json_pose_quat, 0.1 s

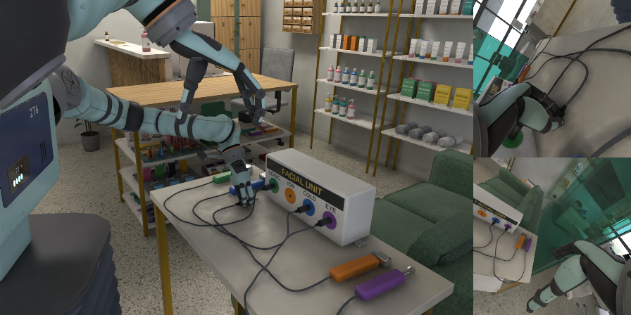R 392 -99 369, 0 0 -100, 100 0 0, 81, tips 13 -10 103, 18 89 104, 3 90 105. L 470 307 13, 13 5 -99, -36 93 0, 10, tips 13 -26 105, 17 -49 105, 3 -49 106. Camera 377 -576 503, 8 92 -38, 100 -8 0
{"right": {"position": [0.392, -0.099, 0.369], "rotation": [0.001, -0.707, -0.707, 0.001], "gripper": 0.081, "thumb": [0.013, -0.010, 0.103], "index": [0.018, 0.089, 0.104], "middle": [0.003, 0.090, 0.105]}, "left": {"position": [0.470, 0.307, 0.013], "rotation": [0.070, -0.182, 0.981, 0.011], "gripper": 0.010, "thumb": [0.013, -0.026, 0.105], "index": [0.017, -0.049, 0.105], "middle": [0.003, -0.049, 0.106]}}

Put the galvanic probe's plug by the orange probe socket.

{"right": {"position": [0.393, -0.099, 0.369]}, "left": {"gripper": 0.000, "thumb": [0.014, -0.047, 0.097], "index": [0.017, -0.036, 0.100], "middle": [0.003, -0.043, 0.103]}}
